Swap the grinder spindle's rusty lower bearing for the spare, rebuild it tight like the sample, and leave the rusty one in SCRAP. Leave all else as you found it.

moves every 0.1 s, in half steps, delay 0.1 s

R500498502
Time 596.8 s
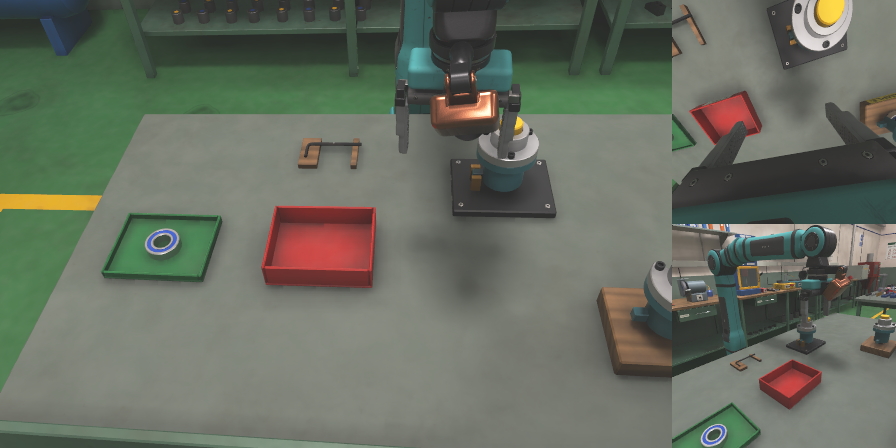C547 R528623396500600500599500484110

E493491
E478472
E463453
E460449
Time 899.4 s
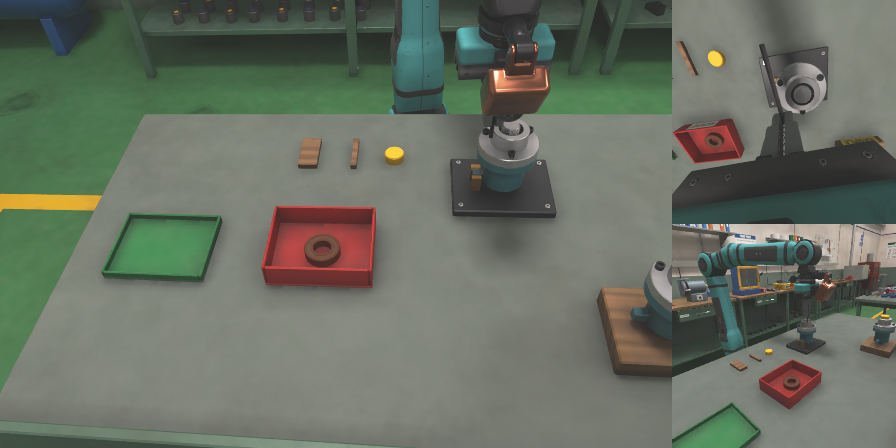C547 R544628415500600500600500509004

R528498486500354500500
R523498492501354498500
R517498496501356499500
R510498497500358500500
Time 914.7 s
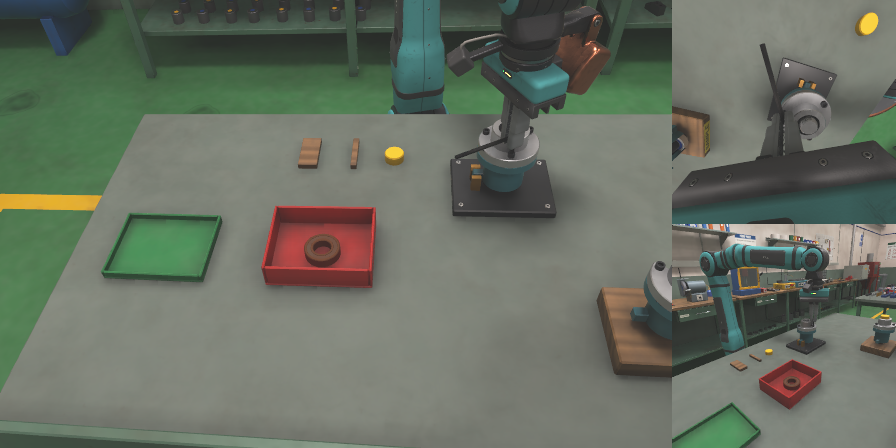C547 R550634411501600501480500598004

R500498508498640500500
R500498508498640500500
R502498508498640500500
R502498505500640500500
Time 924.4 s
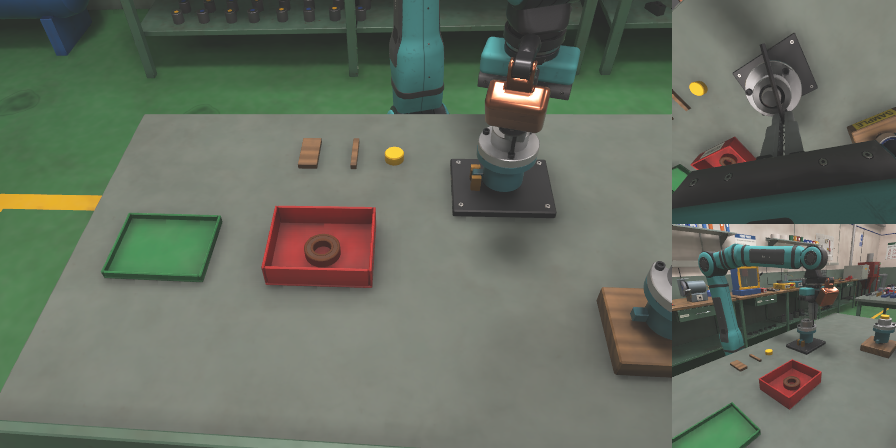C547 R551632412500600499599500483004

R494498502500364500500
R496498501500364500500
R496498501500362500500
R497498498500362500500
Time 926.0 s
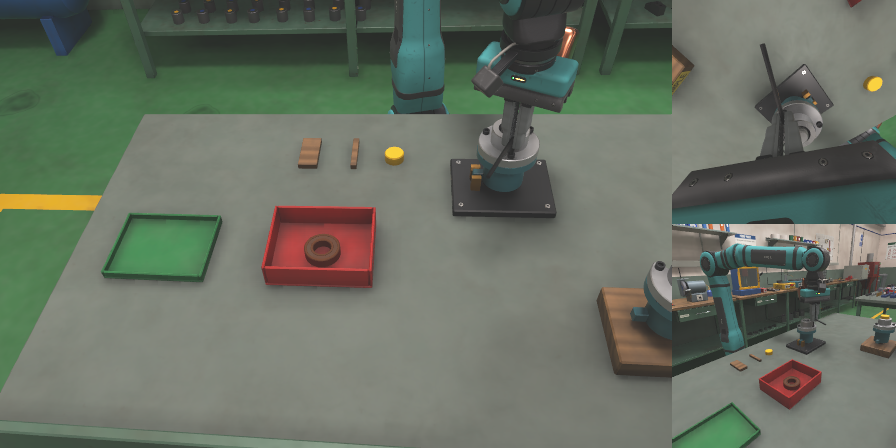C547 R551634410501600501415500553004

hold
R498498504500546500500
R498498504500592500500
R496498505500626500500
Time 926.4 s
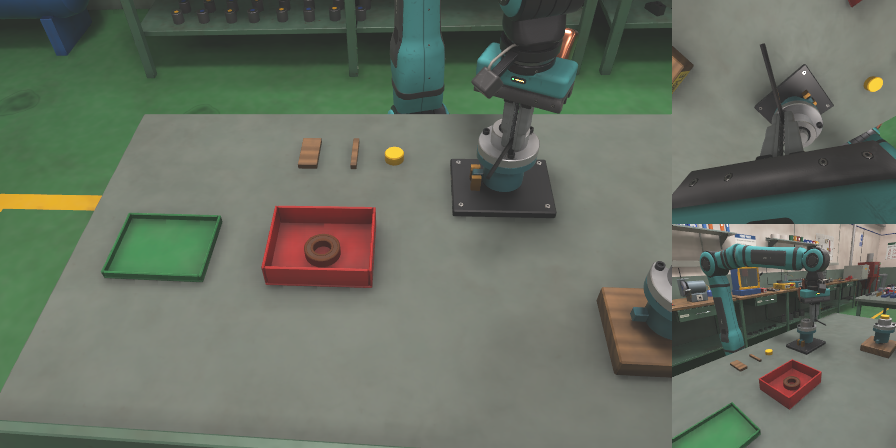C547 R551634410501600501422500563004

R497498506500636500500
R498498506500640500500
R499498506499642502500
R501498506500640502500
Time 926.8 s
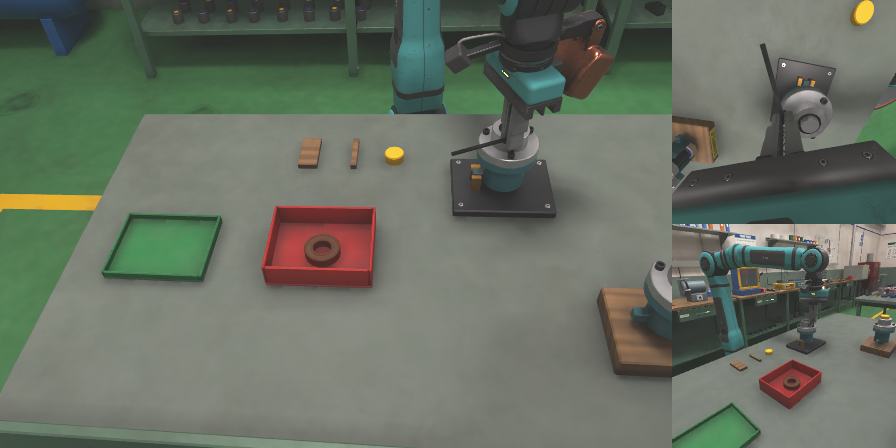C547 R550634411501600500480500598004

R500498508498640500500
R501498506498640498500
R502498505497640499500
R503498505500640500500
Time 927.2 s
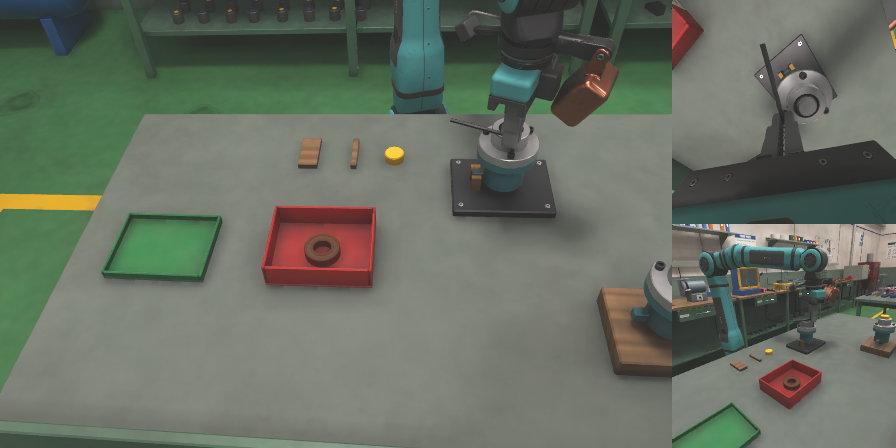C547 R550634412501600499566500575004

R504498504500638500500
R505498503500638500500
R505498504500638500500
R504498503500640500500
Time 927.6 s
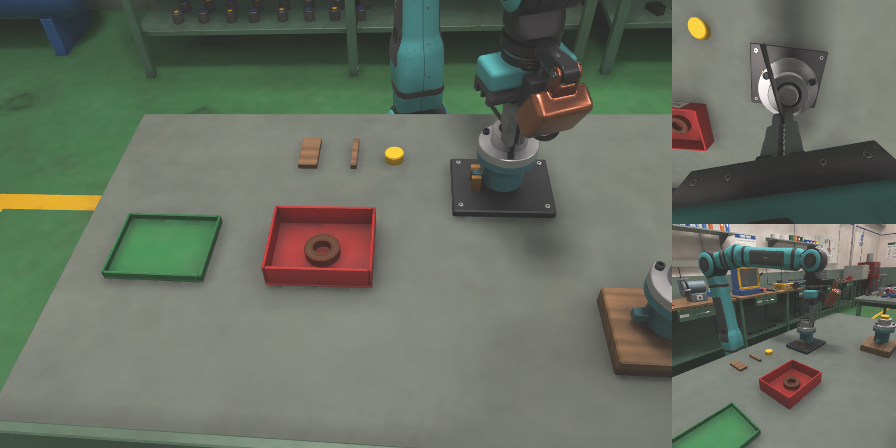C547 R551634412500600499599500514004

R504498502500640500500
R504498499500640500500
R504498498500640500500
R503498497500636500500
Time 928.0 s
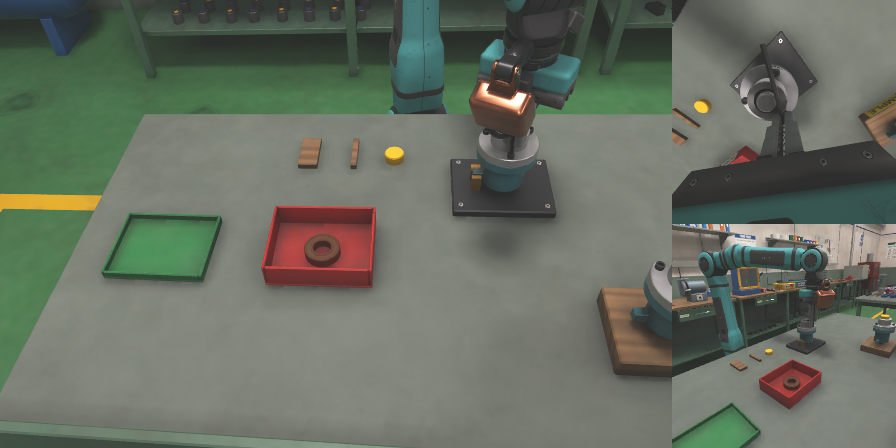C547 R552634412499600499571500429004

R501498498500612500500
R503498499500584500500
R502498501500562500500
R500498500500552500500
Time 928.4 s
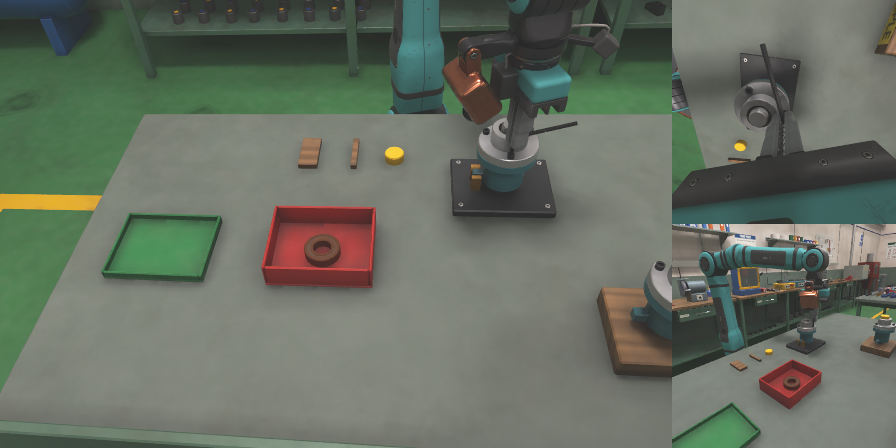C547 R552634411499600500520500402004

R500498500500550500500
R500498500500550500500
R500498500500550500500
R500498500500550500500
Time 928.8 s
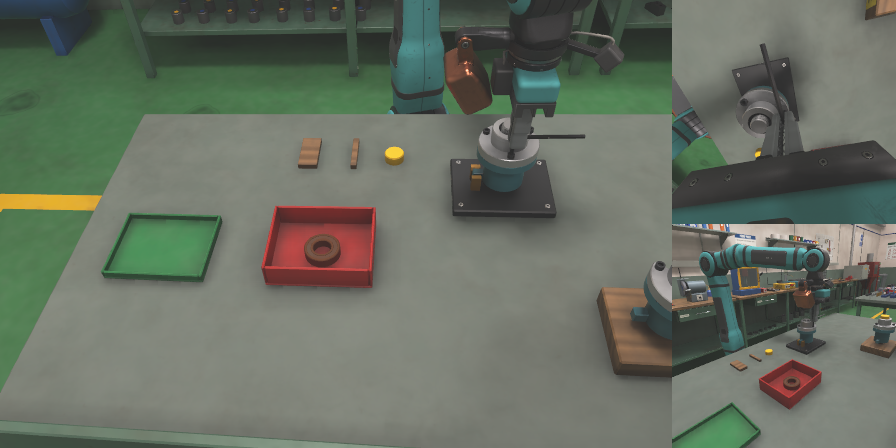C547 R552634411499600500490500401004

R500498500500550500500
R500498500500548500500
R500498500500540500500
R501498502500530500500
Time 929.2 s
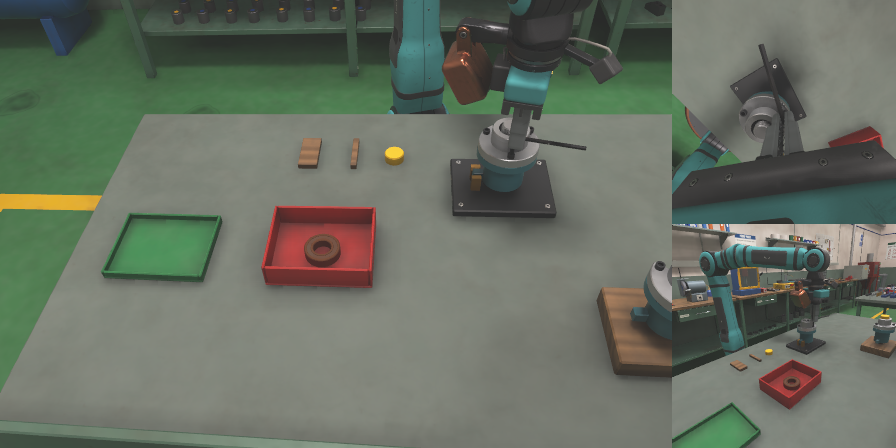C547 R552634411499600501459500409004

R501498502500522500500
R501498502499520498500
R501498502499518498500
R501498502500518500500
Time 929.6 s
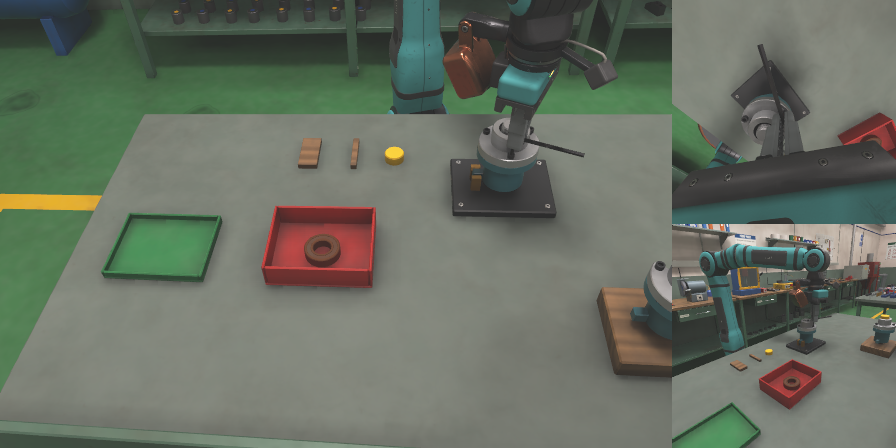C547 R552634411499600500447500415004

R501498502500518500500
R501498502500518500500
R501498502500518500500
R500498503500494500500
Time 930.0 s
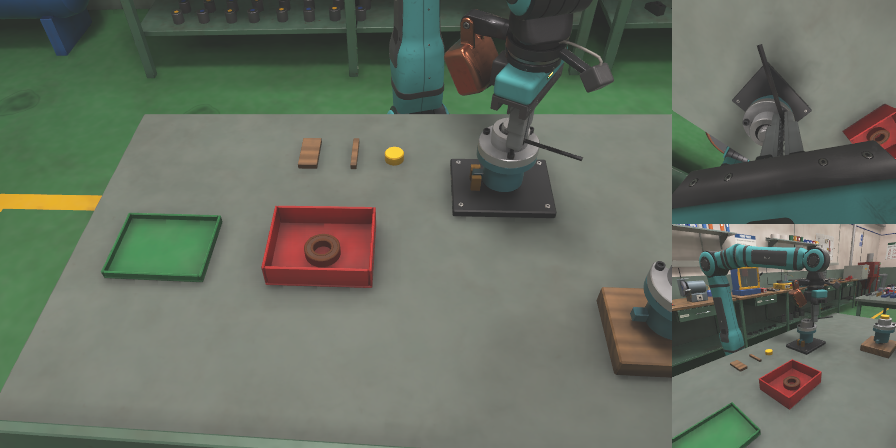C547 R552634411499600500439499420004

hold
hold
hold
hold
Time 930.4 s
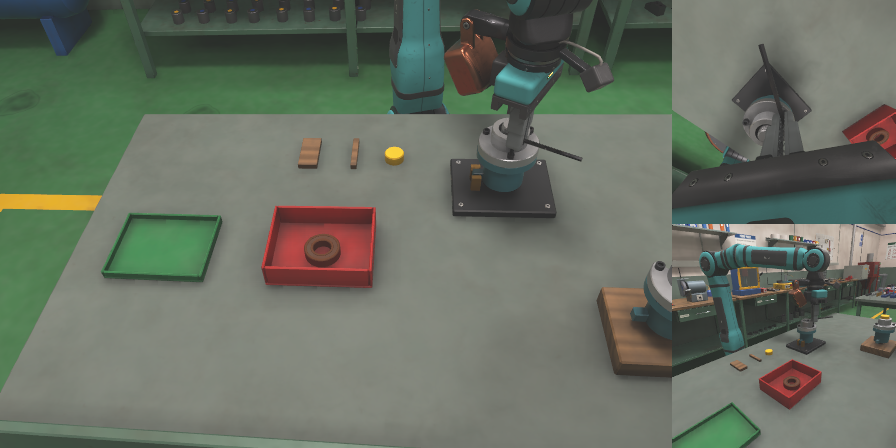C547 R552634411499600500442499418004

R501484502500498500500
R502470503500488500500
R502468503500448500500
R502478506500406500500
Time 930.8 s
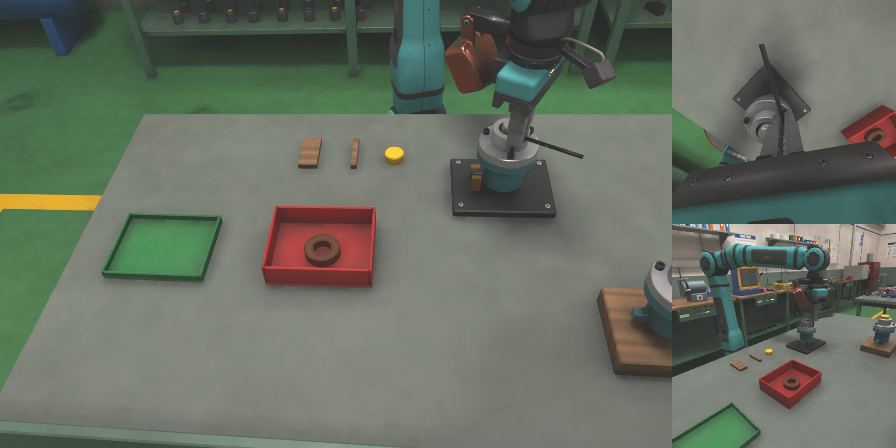C547 R552632411499600500444499417004

R501488506500374500500
R502492506500362500500
R507492505500358500500
R512492504500358500500
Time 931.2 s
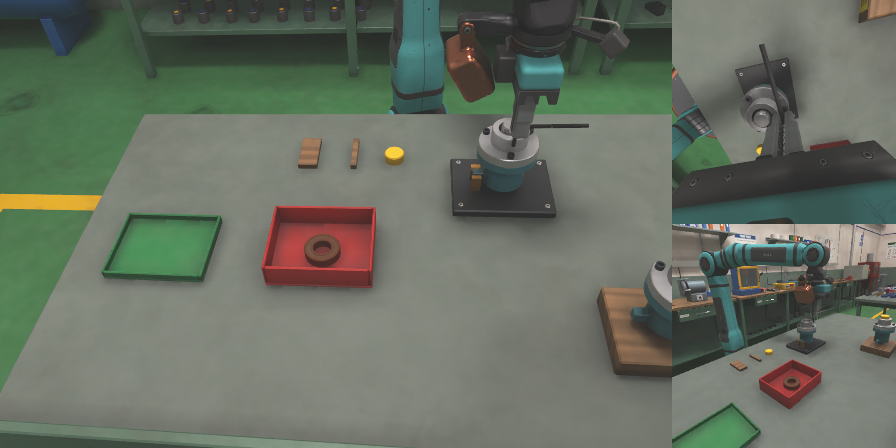C547 R552630411499600500503500400004

R519492505500358500500
R523492507500358500500
R529494512500356500500
R530494517499356498500
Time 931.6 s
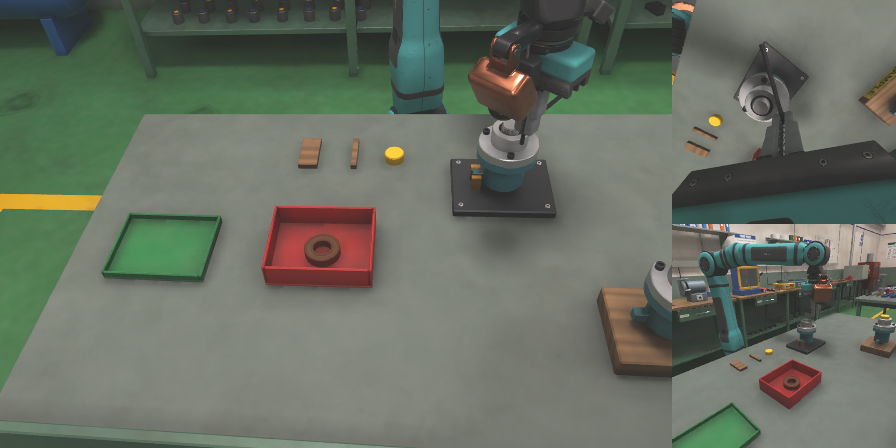C547 R555629412499600499576500435004

R529494525499356498500
R524494533499356498500
R517494539500356500500
R509496540500356500500
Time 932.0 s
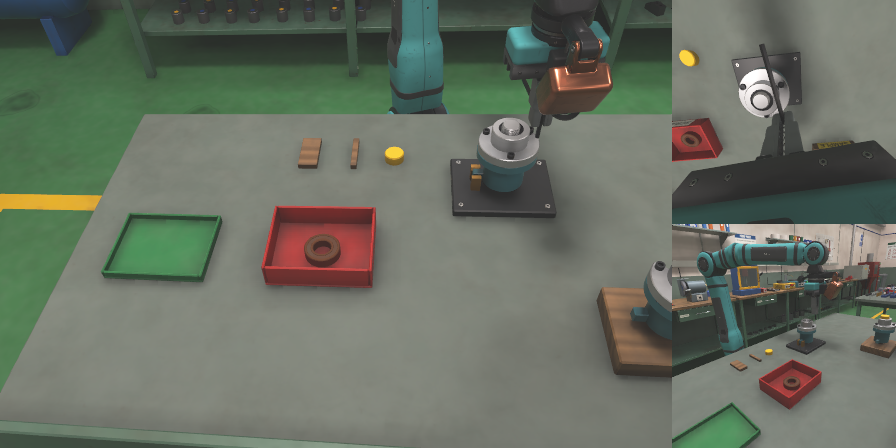C547 R560628415500600499599500514004

R500498536500360500500
R494498532500362500500
R491498527500362500500
R489498520500362500500
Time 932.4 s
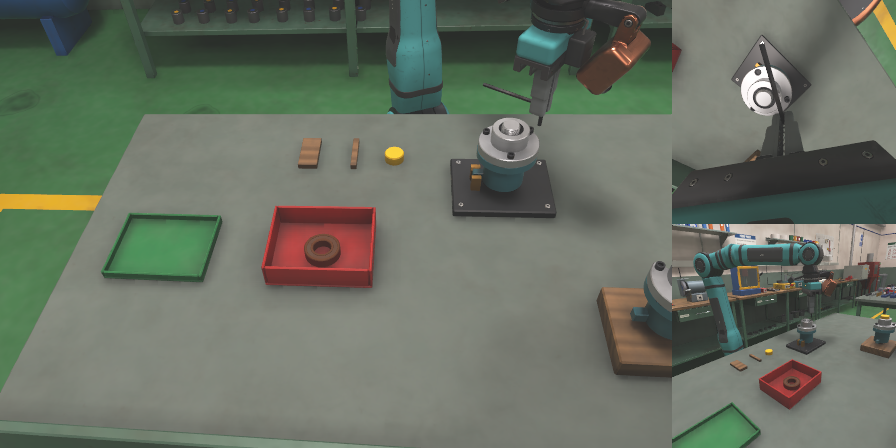C547 R561628421501600499557501582004

R492500512502364499500
R495500505502364500500
R498500502500362502500
R500500500500358502500
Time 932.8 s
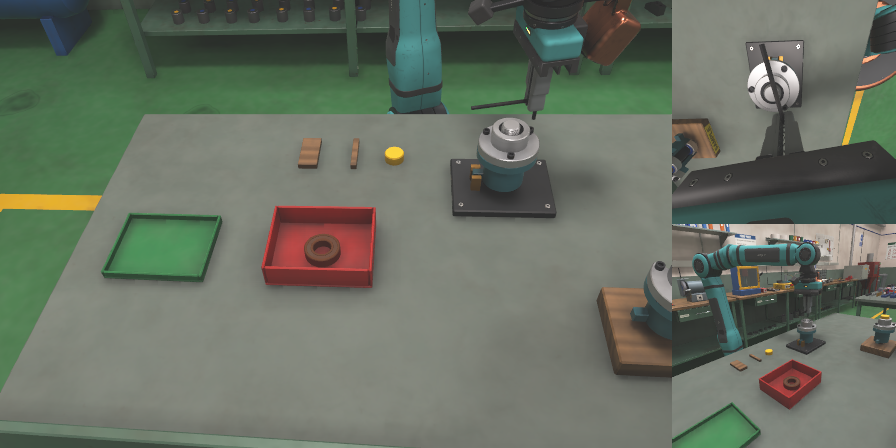C547 R559628423502600500480500598004

R503500499499358502500
R504500498500358500500
R503500500500390500500
R501500502500436500500
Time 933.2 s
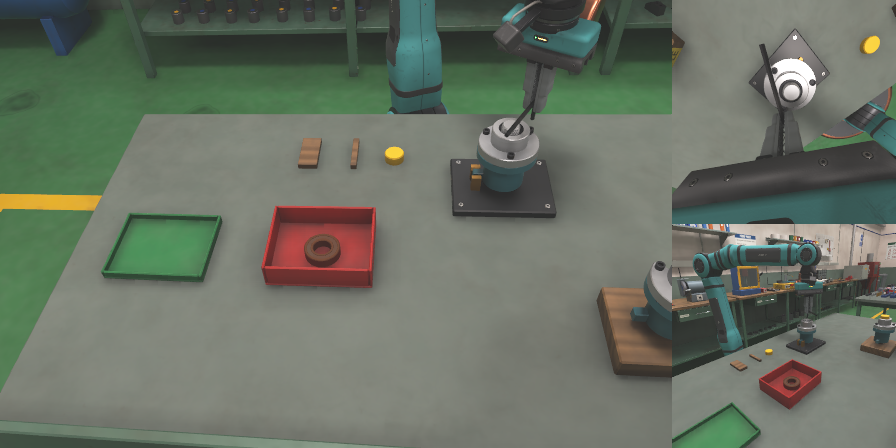C547 R560628423501600501414500552004

R501498502501474502500
hold
R501498502500498500500
hold
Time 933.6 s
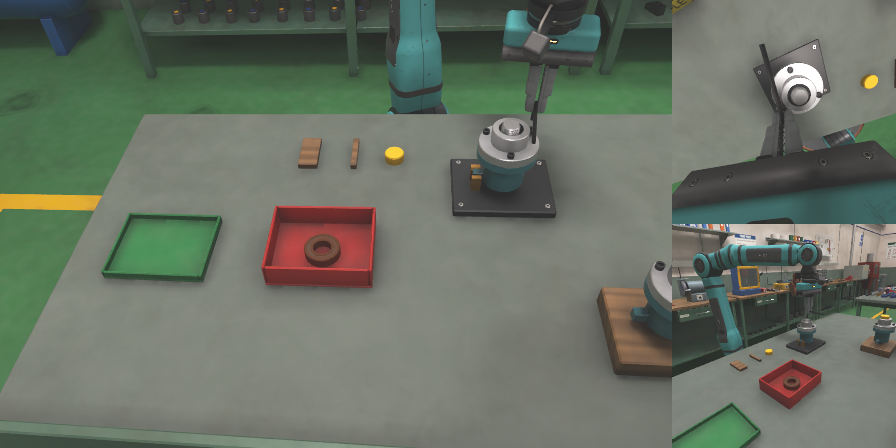C547 R560628423500600501403500525004

hold
R498510501
R500522500
R500526500500498500500
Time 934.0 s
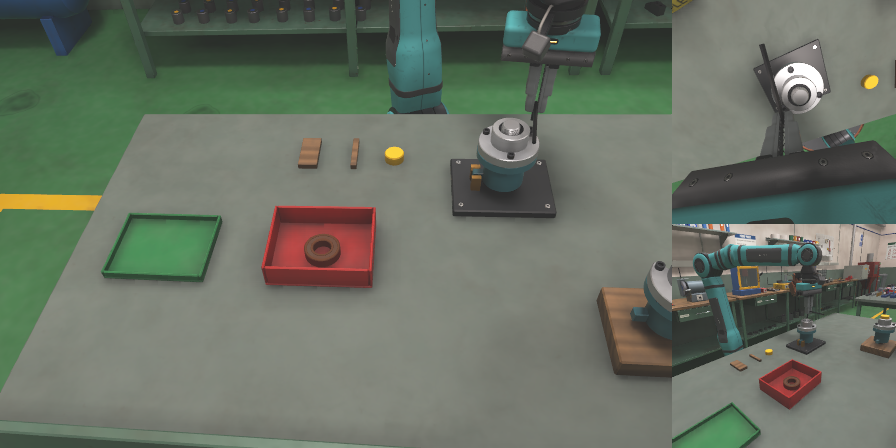C547 R560629423500600501403500525004

R501520502
R499510502
R499504502
hold
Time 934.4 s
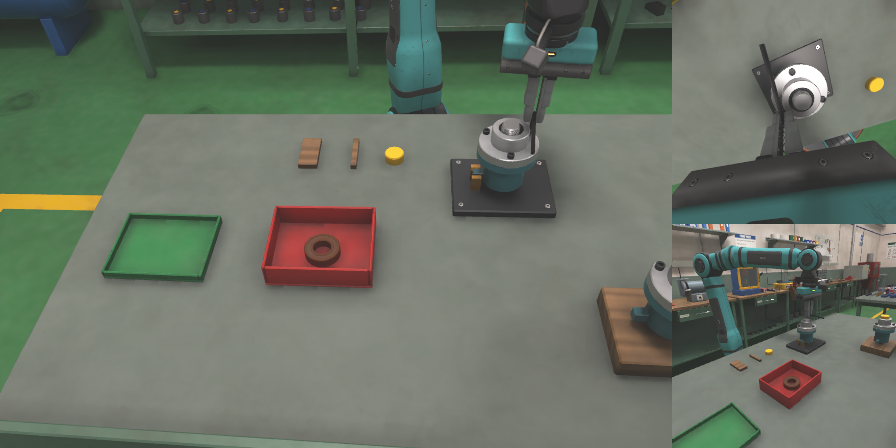C547 R560633422500600501403500524004

hold
hold
R499498502500546500500
R497498503500592500500
R497498505500626500500
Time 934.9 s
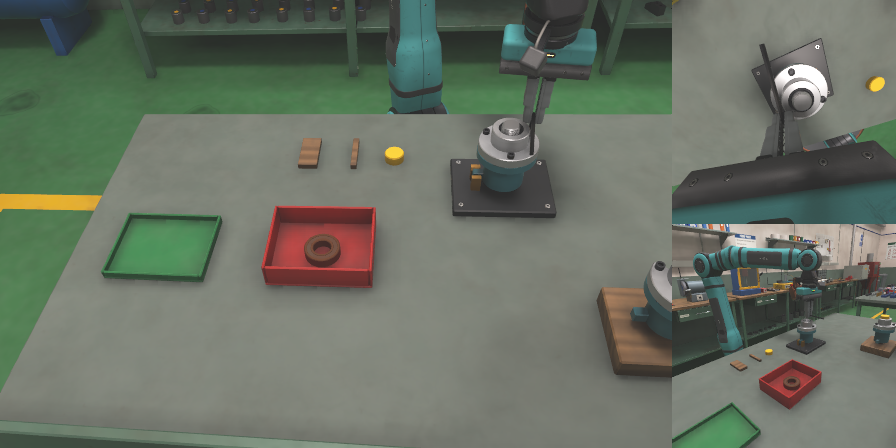C547 R560633422500600501404500529004

R496498506500636500500
R498498507500638500500
R498498506498638499500
R499498506498638499500
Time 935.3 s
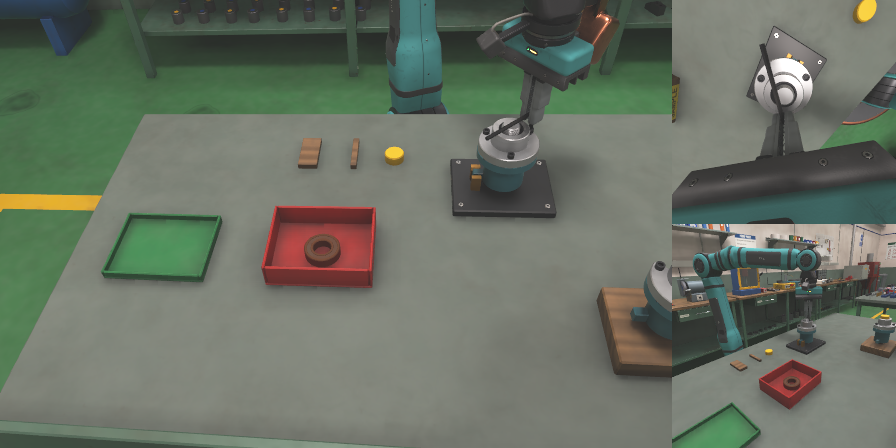C547 R559633423501600501451500587004

R500500506500640500500
R501500506500640500500
R501498506500640500500
R502498506498638501500
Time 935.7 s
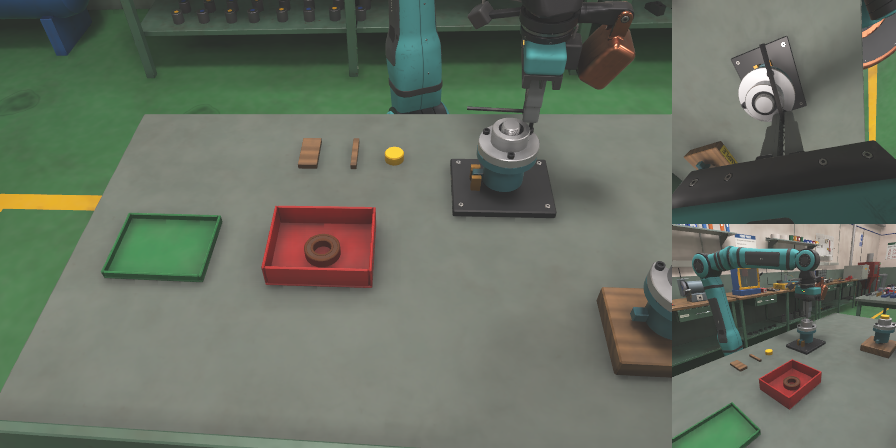C547 R559633424501600500530500595004

R503498505498640501500
R504498505498640501500
R505500504500640500500
R505500503500638500500
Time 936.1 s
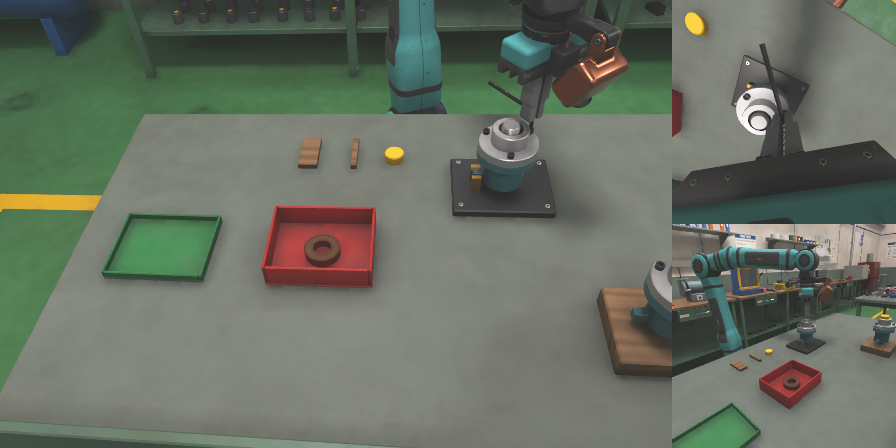C547 R560633424500600499590500544004

R504498501500638500500
R504498500500640500500
R504498499498640500500
R504498499498640501500
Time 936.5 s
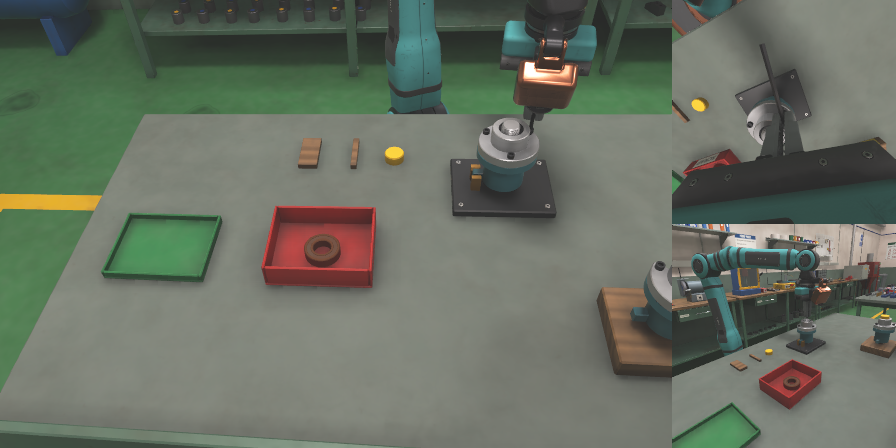C547 R561633424500600499594500465004

R502500499500640500500
R501500499500640500500
R501500498500640500500
R501500498500640500500
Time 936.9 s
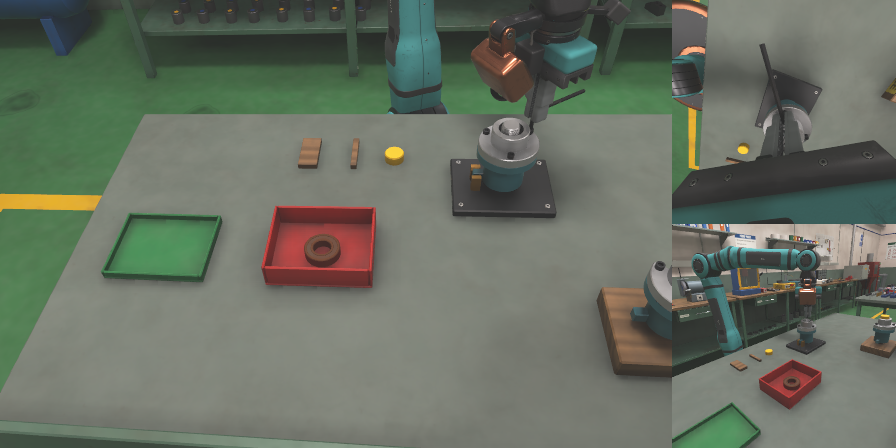C547 R561633424499600499538500407004

R498500498500638500500
R498498498502638500500
R498498498502640500500
R497498499502638499500
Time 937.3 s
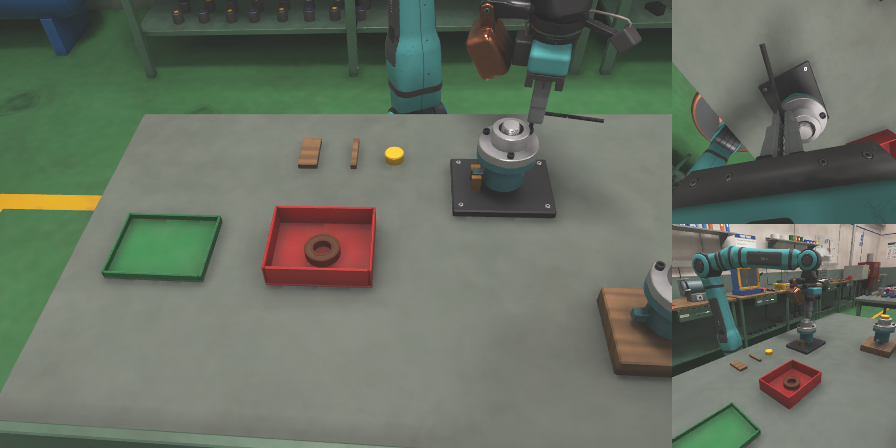C547 R561633423499600500459500409004

R497492500500602500500
R499484501500548500500
R501482503500478500500
R502486504500418500500
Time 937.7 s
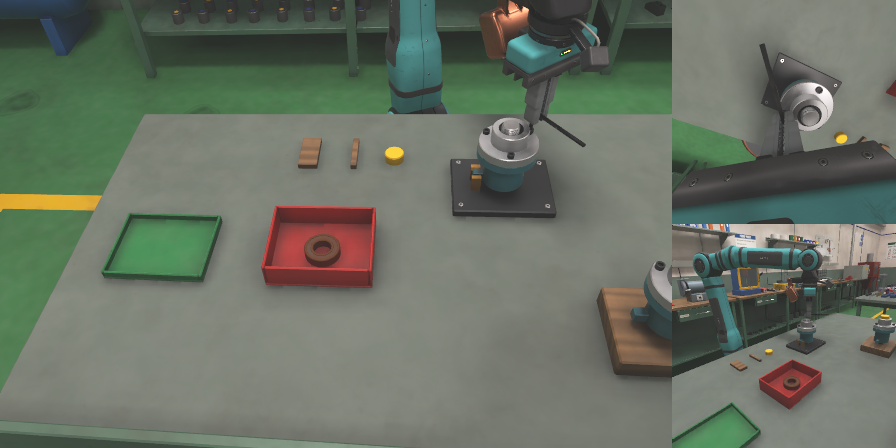C547 R561633423499600501413500450004

R502494504500380500500
R502498504500362500500
R501498507500360500500
R499498507500360500500
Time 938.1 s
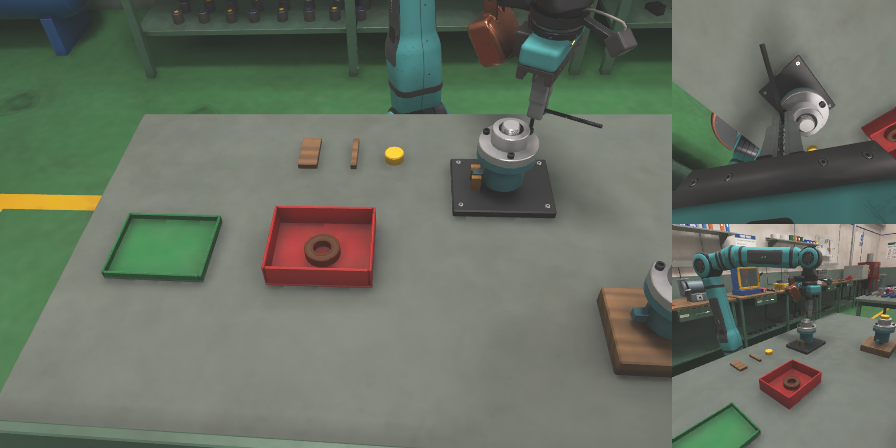C547 R561631423499600501454500411004

R500498508498362501500
R498498506498364500500
R499498506498364500500
R496498505500364500500
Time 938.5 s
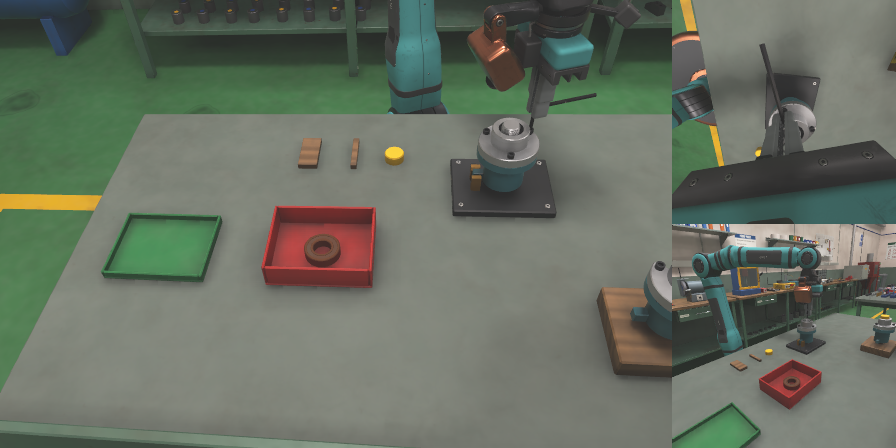C547 R561631424499600500542500409004

R497500505500364500500
R496500504500364500500
R495500504500362500500
R495498503500362500500
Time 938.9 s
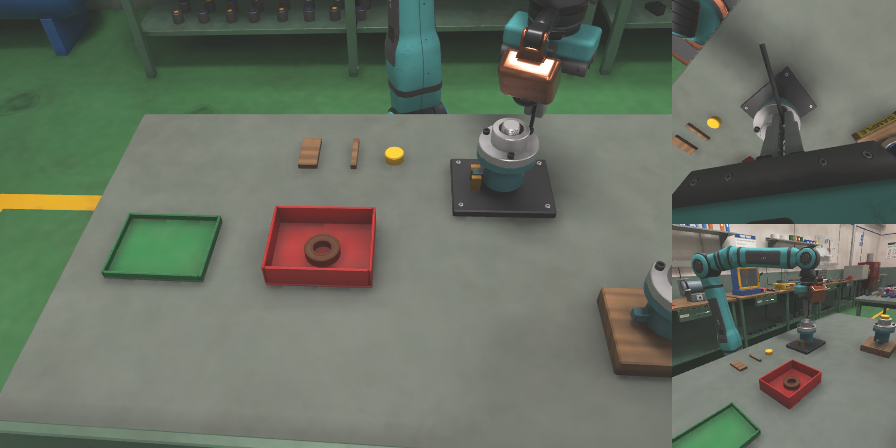C547 R561632424499600499590500457004

R495498503500362498500
R496498502500364498500
R496498501500364500500
R496498499500364500500
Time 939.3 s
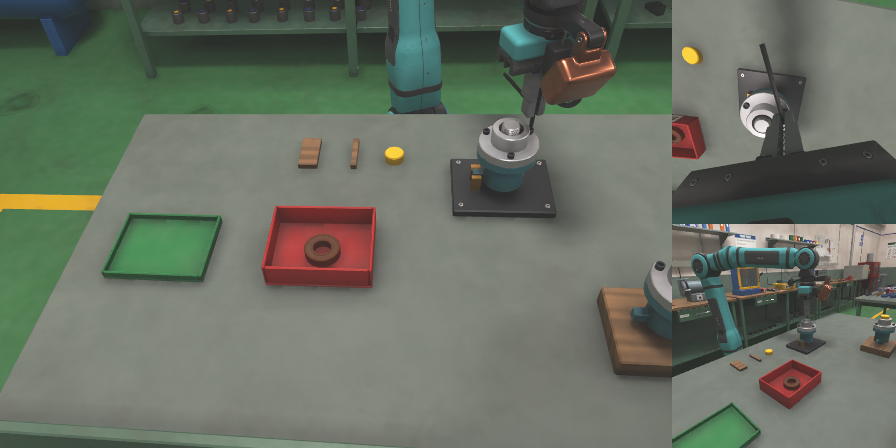C547 R560632424500600499593500536004

R497498498500362500500
R497498497500362500500
R498500497500362500500
R499500498500364500500
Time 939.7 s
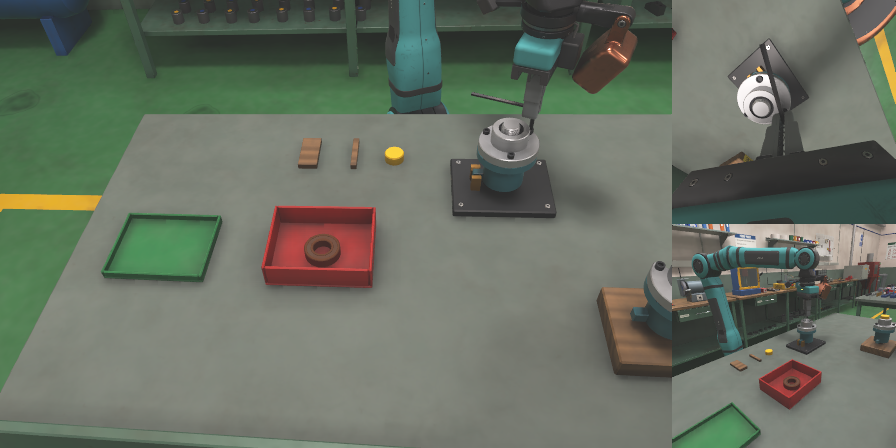C547 R559632424501600499539500592004

R500500498500364500500
R500498498500362500500
R502498498500360500500
R503498497502360501500
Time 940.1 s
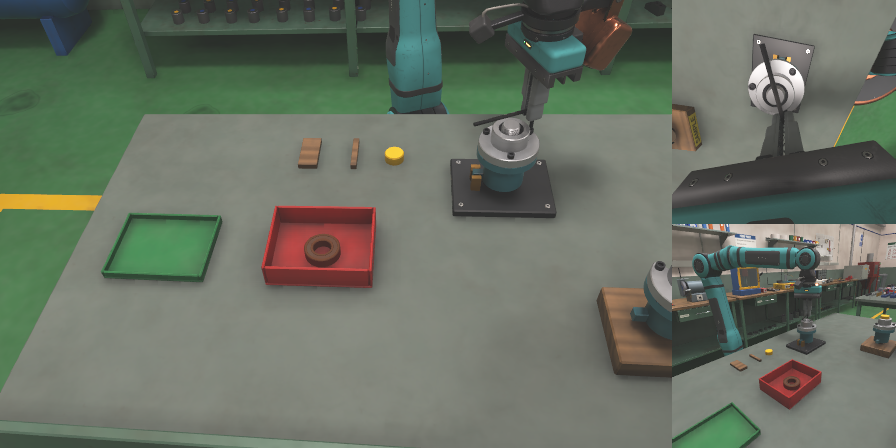C547 R559632423501600500452500588004

R503502499502388501500
R500508500500432500500
R499508503
hold
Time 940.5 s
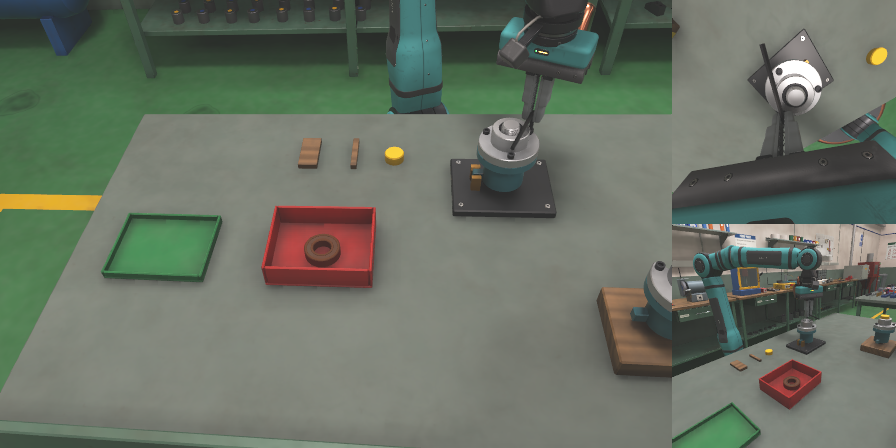C547 R560633423501600501412500548004

R501502502500498500500
hold
hold
R499498503500546500500
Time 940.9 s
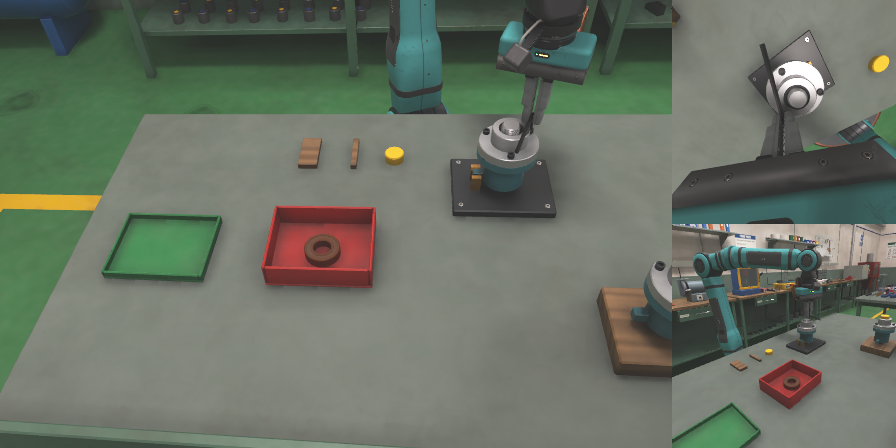C547 R560633423501600501410500544004

R497498504500592500500
R496498505498626501500
R497498505498636501500
R498498506500638500500
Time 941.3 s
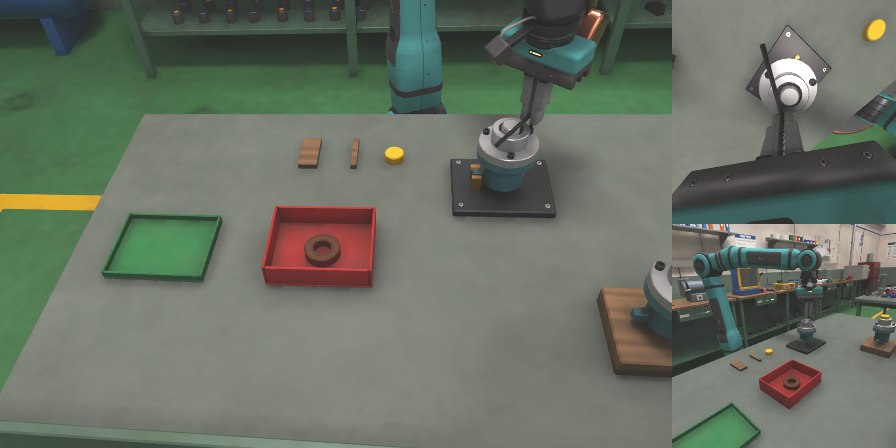C547 R559633423501600501443500582004

R499498506500640500500
R500498506498642499500
R501498506498642500500
R501498506498640500500
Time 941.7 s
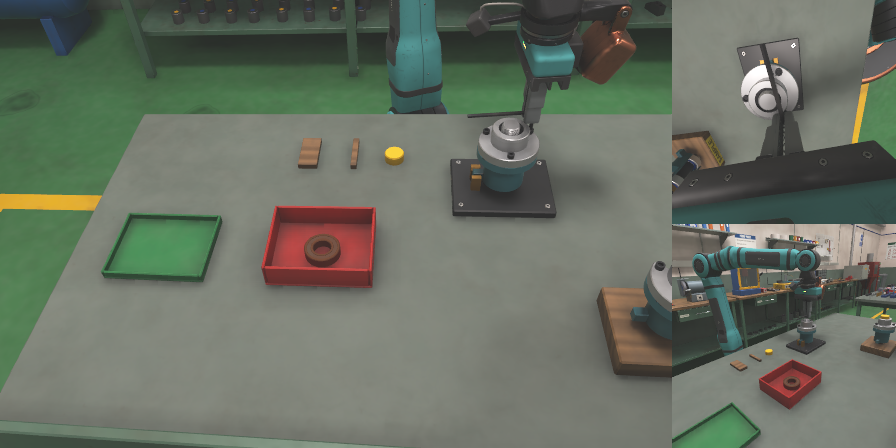C547 R559633424501600500511499599004

R502498506500640500500
R503498505500638500500
R504498504499636501500
R505498504497636500500
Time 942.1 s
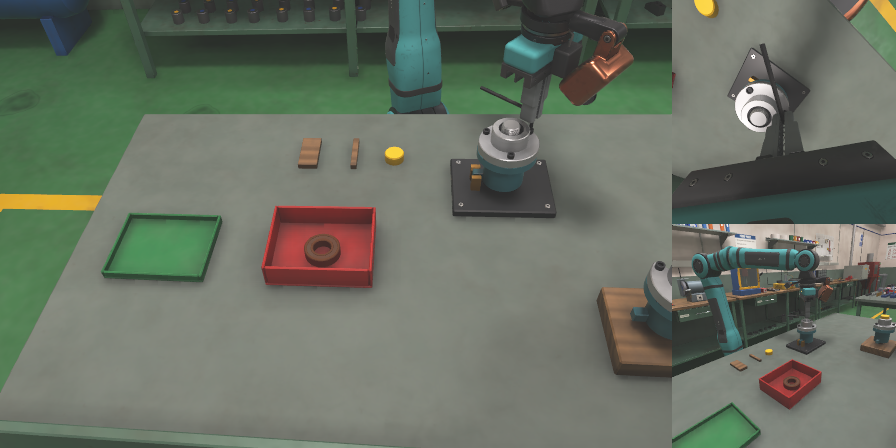C547 R560633424501600500580500560004

R503498504497634501500
R503498503500636500500
R504498500500638500500
R504498499500640500500
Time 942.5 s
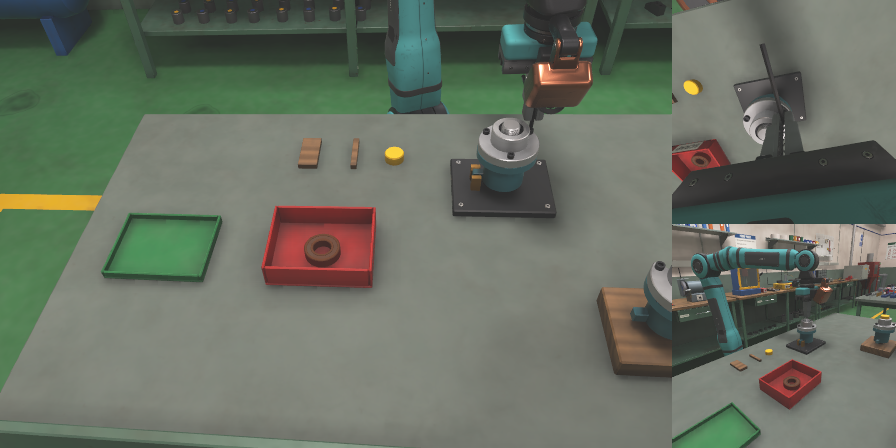C547 R560633424500600498599500485004

R504498499500642500500
R503498498500642500500
R501498499500642500500
R501498498500640500500
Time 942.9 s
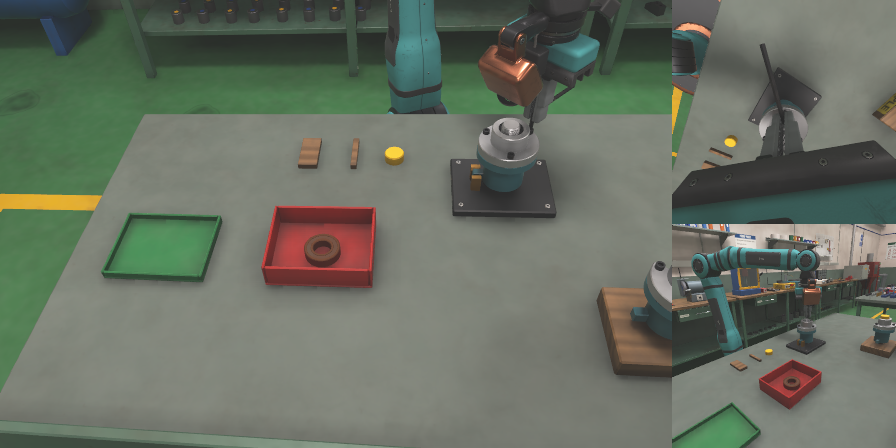C547 R561633424499600499556500417004

R501498498500640500500
R498498498500640500500
R498498496502642500500
R497498497502642500500
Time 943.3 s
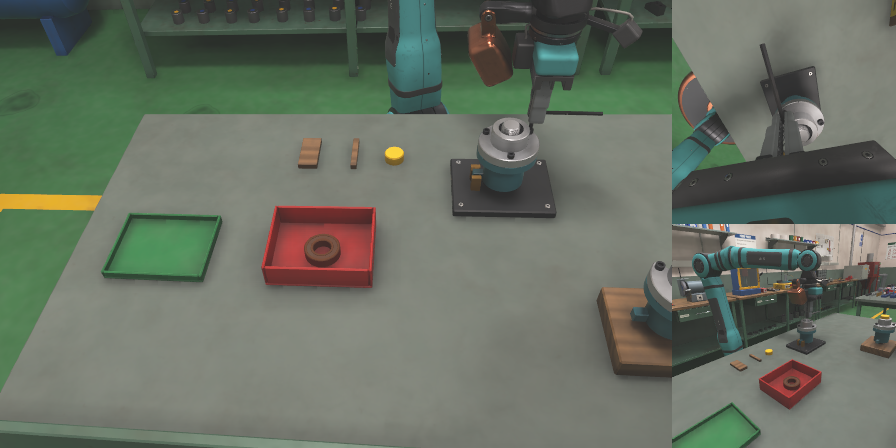C547 R561633423499600500477500403004

R496498497500638500500
R497492500500598500500
R499484502500542500500
R501482503500470500500
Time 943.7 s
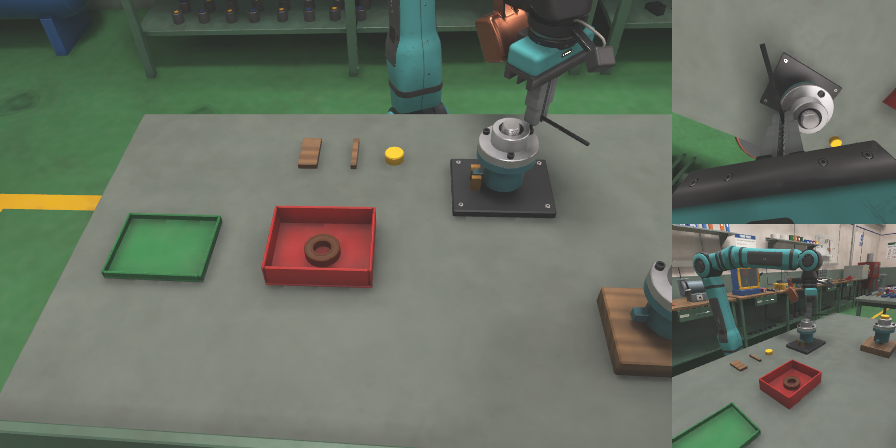C547 R561633423499600501416500446004

R501488505500414500500
R503494507500378500500
R502496507500362500500
R502498506498360501500
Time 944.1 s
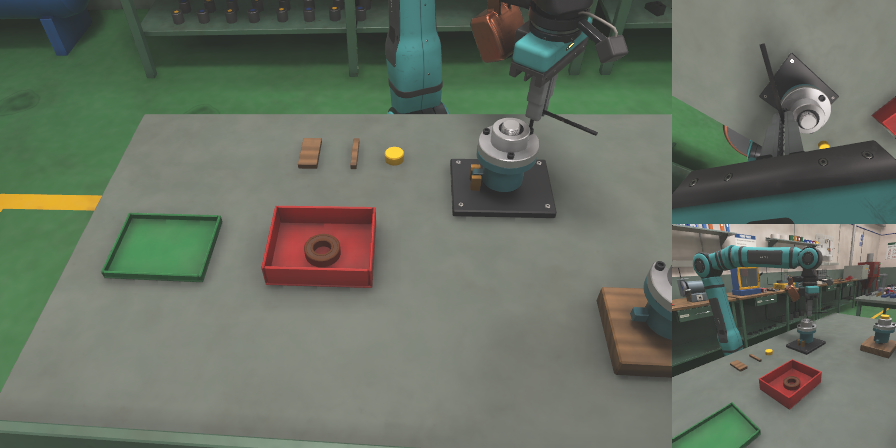C547 R561631423499600501447501415004

R501498506498362501500
R500498506498362500500
R498498506500364500500
R497500506500364500500
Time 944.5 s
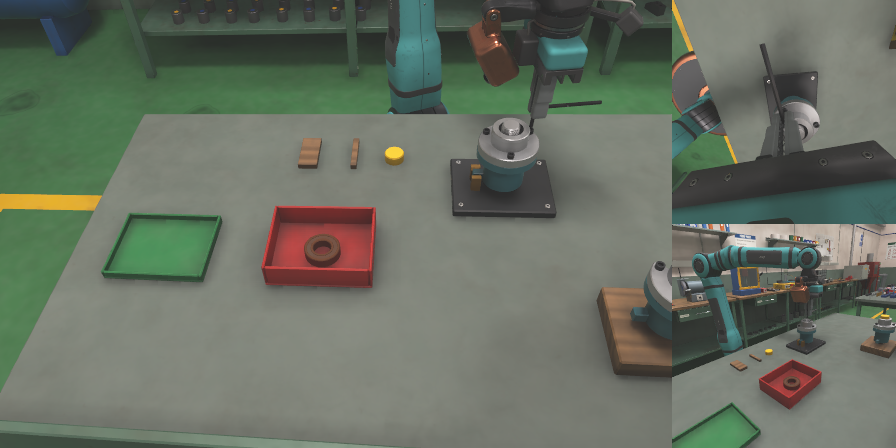C547 R561631424498600500515500401004

R496500505500364500500
R496500507500362500500
R496498504499362499500
R495498503499362498500
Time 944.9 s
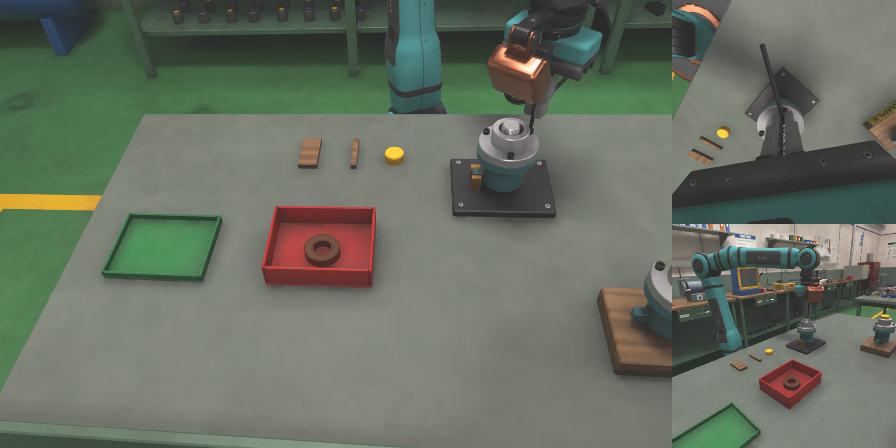C547 R561632424499600499581501442004

R495498502500364500500
R494498501500364500500
R496498500500364500500
R496498499500362500500
